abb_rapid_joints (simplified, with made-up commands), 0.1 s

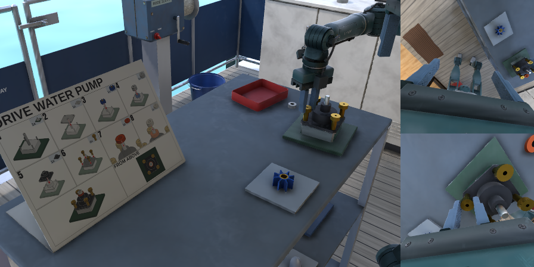R joints 80 63 -81 102 -94 92 107, 452 -325 964, 0 -1 -100, -93 -37 0, 26. L joints 120 17 -82 67 -68 115 -123, 472 89 1267, 0 0 -100, 0 -100 0, 110. Torso joints 411. Base. Camera 860 672 1510, -8 -85 -53, -100 9 1
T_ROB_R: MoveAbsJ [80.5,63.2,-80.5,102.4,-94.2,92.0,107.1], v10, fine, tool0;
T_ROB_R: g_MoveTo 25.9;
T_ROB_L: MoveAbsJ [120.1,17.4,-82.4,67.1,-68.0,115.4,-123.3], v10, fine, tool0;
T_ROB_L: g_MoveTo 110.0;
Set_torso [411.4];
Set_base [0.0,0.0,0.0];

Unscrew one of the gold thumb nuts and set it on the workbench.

T_ROB_R: MoveAbsJ [80.1,63.2,-80.1,102.5,-94.4,92.0,77.2], v20, fine, tool0;
T_ROB_R: g_MoveTo 15.7;
Set_base [0.0,0.1,0.0];
